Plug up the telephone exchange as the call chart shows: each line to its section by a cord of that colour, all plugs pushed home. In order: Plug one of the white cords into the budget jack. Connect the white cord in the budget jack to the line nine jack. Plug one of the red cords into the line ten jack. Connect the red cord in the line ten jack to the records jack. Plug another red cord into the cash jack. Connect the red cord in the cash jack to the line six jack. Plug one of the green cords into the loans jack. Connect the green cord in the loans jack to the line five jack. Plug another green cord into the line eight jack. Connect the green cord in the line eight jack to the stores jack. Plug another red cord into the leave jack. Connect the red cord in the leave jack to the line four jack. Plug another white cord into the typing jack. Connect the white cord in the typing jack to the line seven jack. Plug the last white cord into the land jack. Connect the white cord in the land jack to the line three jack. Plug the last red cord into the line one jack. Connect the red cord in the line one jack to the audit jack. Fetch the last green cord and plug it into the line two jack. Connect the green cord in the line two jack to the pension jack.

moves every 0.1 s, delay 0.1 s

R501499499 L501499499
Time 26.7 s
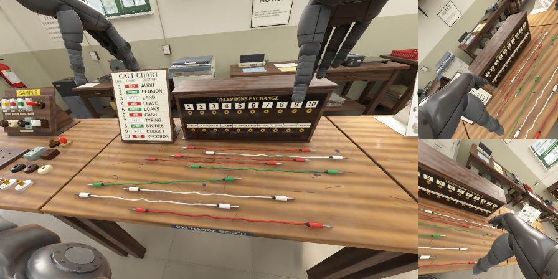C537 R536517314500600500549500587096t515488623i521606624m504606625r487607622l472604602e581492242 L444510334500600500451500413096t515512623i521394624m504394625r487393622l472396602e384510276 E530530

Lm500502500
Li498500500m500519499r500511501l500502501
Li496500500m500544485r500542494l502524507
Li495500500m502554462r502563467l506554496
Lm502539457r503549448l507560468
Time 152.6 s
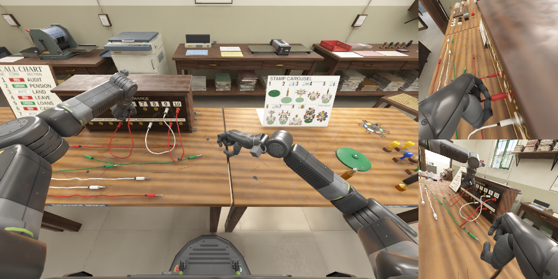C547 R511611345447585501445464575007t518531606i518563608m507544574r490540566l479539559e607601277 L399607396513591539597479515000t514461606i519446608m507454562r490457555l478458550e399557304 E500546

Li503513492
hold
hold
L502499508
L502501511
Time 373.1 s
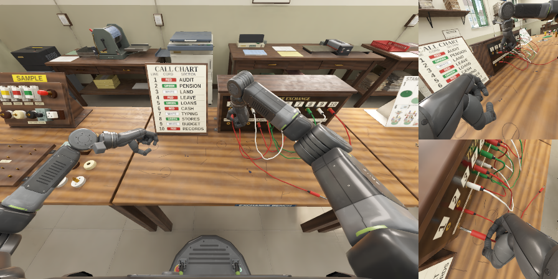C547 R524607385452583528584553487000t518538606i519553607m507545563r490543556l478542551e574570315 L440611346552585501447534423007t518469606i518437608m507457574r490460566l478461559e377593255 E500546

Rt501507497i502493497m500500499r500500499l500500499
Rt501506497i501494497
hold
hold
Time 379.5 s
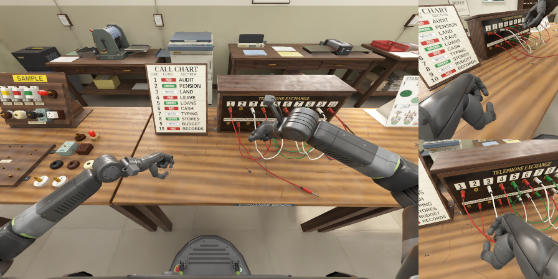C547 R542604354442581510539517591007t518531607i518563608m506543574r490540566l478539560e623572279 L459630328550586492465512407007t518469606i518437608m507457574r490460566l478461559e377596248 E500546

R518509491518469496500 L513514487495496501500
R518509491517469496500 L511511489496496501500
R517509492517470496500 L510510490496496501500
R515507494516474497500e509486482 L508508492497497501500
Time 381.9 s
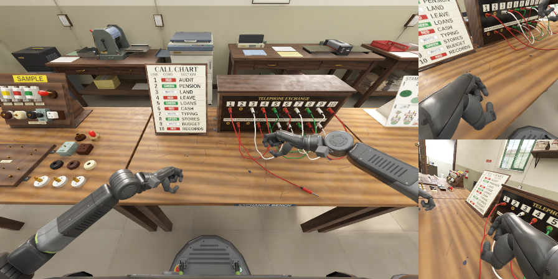C547 R559612346448585502445465576007t518531607i518563608m506543574r490540566l478539560e632570260 L467640319549586487474500403007t518469606i518437608m507457574r490460566l478461559e383605244 E500546

B500493500
R500500500 B500485500
L501499500 B500476500
B500469500
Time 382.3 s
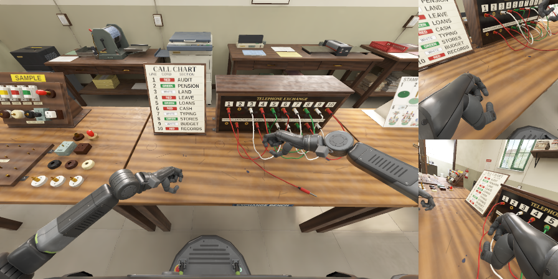C547 R559612346448585502445465576007t518531607i518563608m506543574r490540566l478539560e634570260 L468640319550586487474500403007t518469606i518437608m507457574r490460566l478461559e385605244 E500546

B499463500
B499457500
B499451500
B500447500
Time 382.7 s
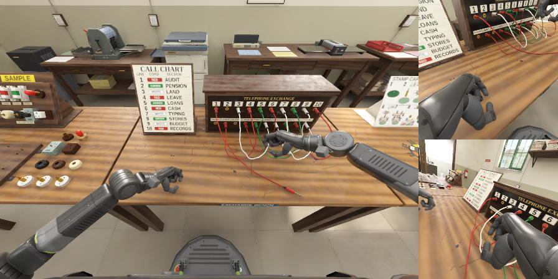C547 R559612346448585502445465576007t518531607i518563608m506543574r490540566l478539560e633570260 L467640319550586487474500403007t518469606i518437608m507457574r490460566l478461559e384605244 E500546

B500443501
B499439501
B499436500
B499434500
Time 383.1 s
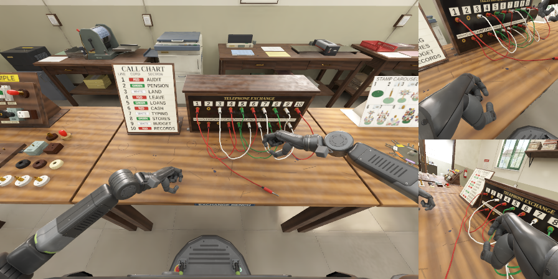C547 R559613346448585501445465576007t518531607i518563608m506543574r490540566l478539560e632570260 L467640319549586487474500403007t518469606i518437608m507457574r490460566l478461559e383605244 E500546

B499434500
B499434500
B499435500
B500437500
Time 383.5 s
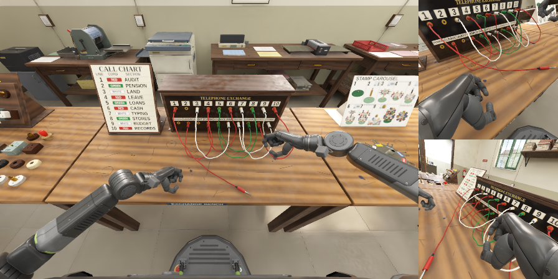C547 R558613346447585502446465576007t518531607i518563608m506543574r490540566l478539560e632570260 L467640319549586487474500403007t518469606i518437608m507457574r490460566l478461559e383605244 E500546

B500439500
B499442500
B499447501
B499451501
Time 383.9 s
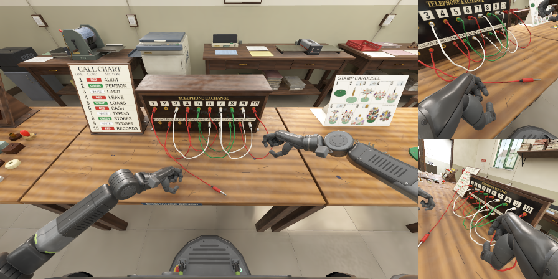C547 R558613346447585501446465576007t518531607i518563608m506543574r490540566l478539560e631570260 L467640319549586487474500403007t518469606i518437608m507457574r490460566l478461559e382605244 E500546

B500457500
B500462500
B500470500
B499477500
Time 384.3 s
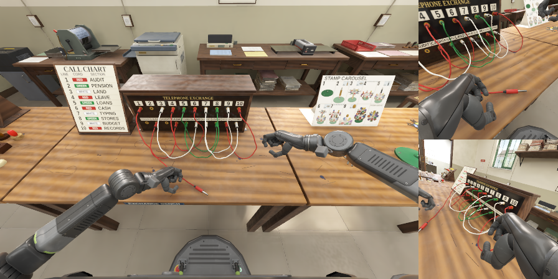C547 R558613346447585502446465576007t518531607i518563608m506543574r490540566l478539560e631570260 L466640319549586487474500403007t518469606i518437608m507457574r490460566l478461559e382605244 E500546

B499484500
B500491500
hold
L499500501
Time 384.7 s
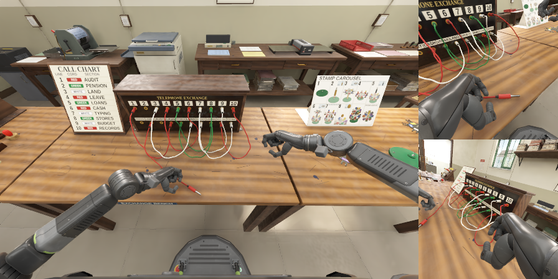C547 R558613346447585502446465576007t518531607i518563608m506543574r490540566l478539560e631570261 L466640319549586487474500403007t518469606i518437608m507457574r490460566l478461559e382605244 E500546

hold
hold
hold
hold
